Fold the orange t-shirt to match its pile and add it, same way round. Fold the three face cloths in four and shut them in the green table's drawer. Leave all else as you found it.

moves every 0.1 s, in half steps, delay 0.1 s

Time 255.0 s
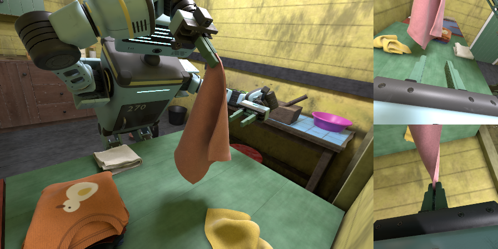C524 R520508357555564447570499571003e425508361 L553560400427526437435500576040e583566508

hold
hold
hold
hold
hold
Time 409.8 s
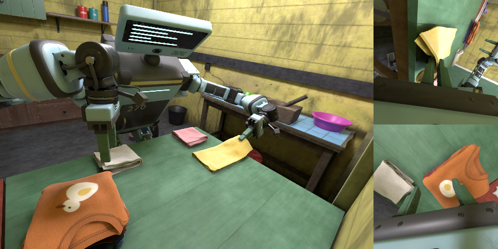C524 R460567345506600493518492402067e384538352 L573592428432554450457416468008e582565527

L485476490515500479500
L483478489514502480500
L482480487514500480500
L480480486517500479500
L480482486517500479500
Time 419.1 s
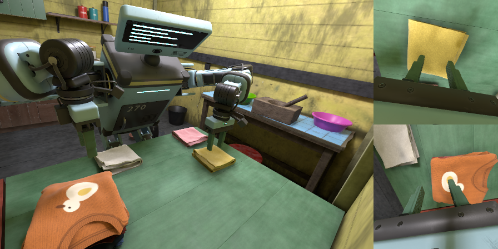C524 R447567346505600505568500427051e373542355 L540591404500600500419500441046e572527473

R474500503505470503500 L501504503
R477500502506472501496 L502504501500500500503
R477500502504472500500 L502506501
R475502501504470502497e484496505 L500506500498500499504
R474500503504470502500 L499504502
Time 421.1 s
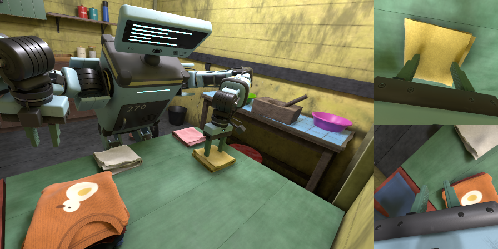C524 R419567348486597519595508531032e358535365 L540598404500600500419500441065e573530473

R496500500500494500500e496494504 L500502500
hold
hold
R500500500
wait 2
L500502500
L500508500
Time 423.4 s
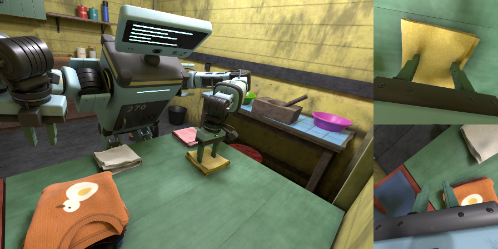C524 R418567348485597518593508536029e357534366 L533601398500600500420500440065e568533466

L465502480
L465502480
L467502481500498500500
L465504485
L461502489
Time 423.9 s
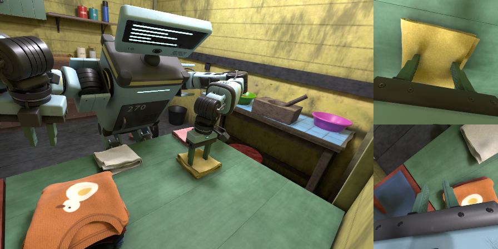C524 R418567348485597518593508536029e357534366 L523601393500600500421500439065e562533458

L457502492500498500500
L454502497
L454502502
L459502506
L463502511
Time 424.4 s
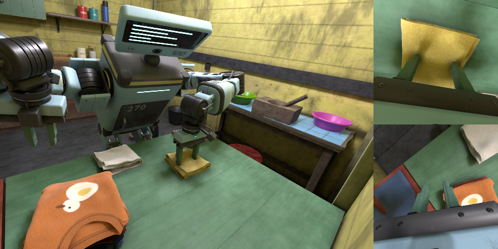C524 R418567348485597518593508536029e357534366 L512601392500600499422500438065e557533453

L467502517500498500500
L470502521
L470502525
L469502527
L468502529502498501500
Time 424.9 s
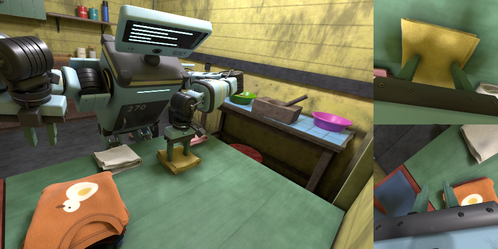C524 R418567348485597518593508536029e357534366 L503601398501600499422500437065e556533452

L470502529
L470502532
L470502532
L471502530500498500500
L473502531
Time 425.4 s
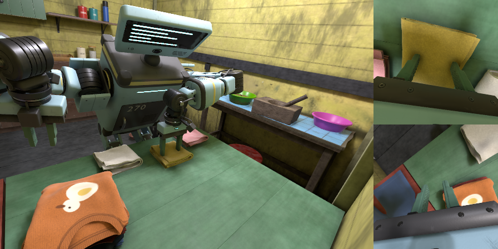C524 R418567348485597518593508536029e357534366 L496601405500600500423500436065e556532452

L473502531
L473502531
L473502531502498501500
L476502530
L480502526
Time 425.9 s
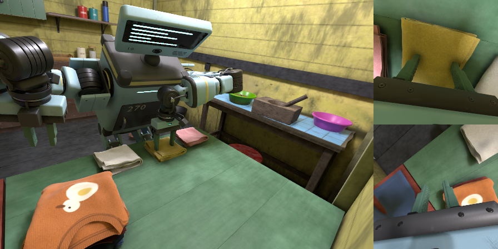C524 R418567348485597518593508536029e357534366 L489601413500600500424500435065e554531451

L486502520500500500500
L488502514
L491502509
L496502504
hold
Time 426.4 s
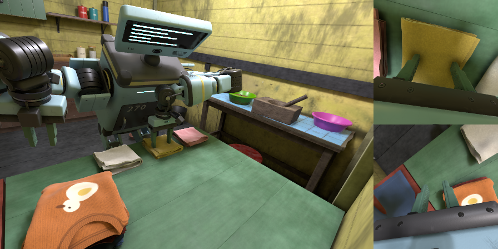C524 R418567348485597518593508536029e357534366 L486601417500600500424500435065e554531451

hold
R504500500498502499500 L499490502
R509500500496506498500 L499478502
R514500503495512497500e502508496 L502464501
R519500503493516496500e505512494 L504456500500502500497
R521500502491518496500e502508496 L509452500500512500500
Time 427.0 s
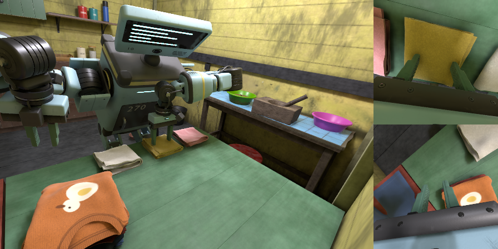C524 R420567349487598517595508531029e357534365 L486597417500600500424500435065e554528452

R526500502489520495500e502506496 L517454502500522500500
R525500504489522495500e504506496 L524458505500526500500
R525500504489522495500e504506496 L533462510500528500500
R526500502489520495500e507502495 L540466513502528501500
R526500502489520495500e507502495 L548470515500526500497
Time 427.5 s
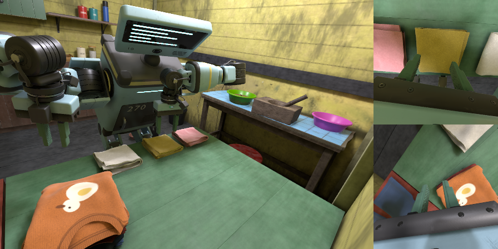C524 R427567349494599509599505512029e359536364 L492585418500600499413500451062e558524457

R523500503492520494500 L550478516501524498497
R521500504492518494500 L548486515501522498500
R517500502493514496500 L538492513500518500500
R511500501496508498500 L530496508500512500500
R504500500498504499500 L516498504
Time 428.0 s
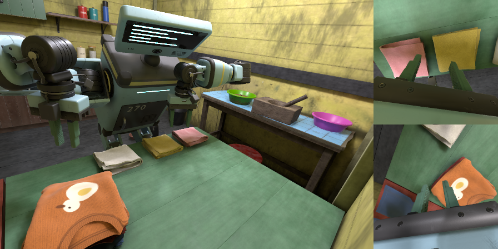C524 R433567350499600501600501494029e361536363 L504579422500600500404500471059e567524467

hold
R500500500
hold
hold
B496500500
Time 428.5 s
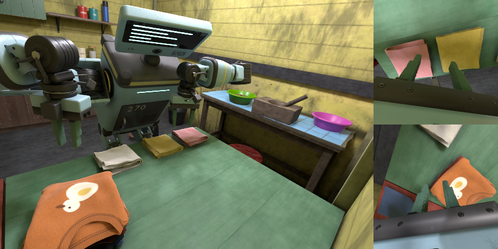C524 R433567350500600500600500493029e361536363 L506579423500600500404500473059e568525468

B488500500
B478500500
L497498505500500500500 B469500500
B461500500
L499500502 B454500501
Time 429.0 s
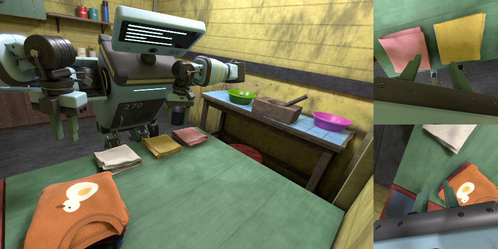C524 R425567360500600500600500493029e352536373 L498579433500600500404500473059e559525478

B448500501
B443500501
B439500500
B435500500
B433500500
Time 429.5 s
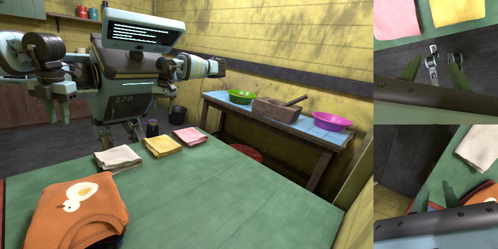C524 R407567381500600500600500493029e336536391 L479579454500600500404500473059e543525498

B431500501
B431500501
B433500501
B435500500
B439500500
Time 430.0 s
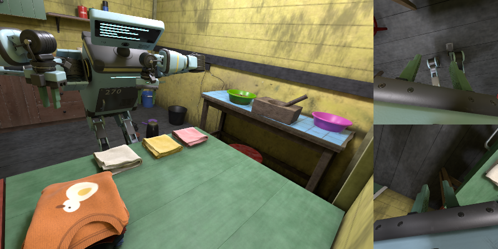C524 R380567413500600500600500493029e308536425 L452579486500600500404500472059e514525532

B443500500
B448500501
B454500501
B462500500
B470500500
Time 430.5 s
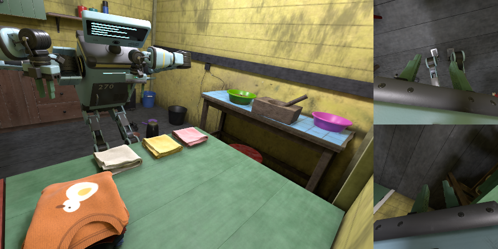C524 R362567433500600500600500493029e290536446 L434579507500600500404500472059e496525552

B478500500
B487500500
hold
hold
hold
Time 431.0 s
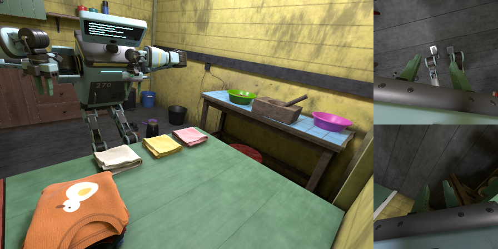C524 R358567438500600500600500493029e285536451 L430579511500600500404500472059e492525557

hold
hold
hold
hold
R510504503499502497500 L505500498499504497500
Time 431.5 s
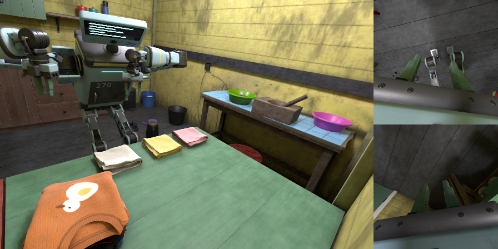C524 R358567438500600500600500493029e286536450 L430579511500600500404500472059e492525557

R520506506497506496500 L512498499499506497500
R532510507496510494500 L519498498498510495500
R544516511494514490500 L525498495497514492503
R550520512492516489500 L530498495497518489500
R555520510492516489500 L532498494497520489500
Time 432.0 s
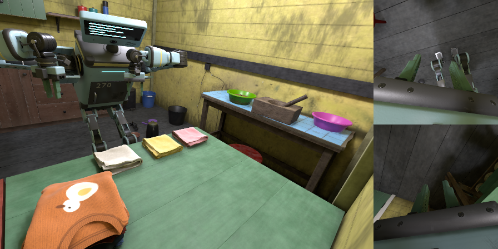C524 R366570440505600496599494485029e288535449 L435579510505600498402505481062e493525559

R558522509491516487500 L532498494497520489500
R559522508491518487500 L534498495497520487500
R557522507493518487500 L534498495497520487500
R557524507493518487500e531490487 L534498495497520489500
R556524504491518487500 L534498495497520489500
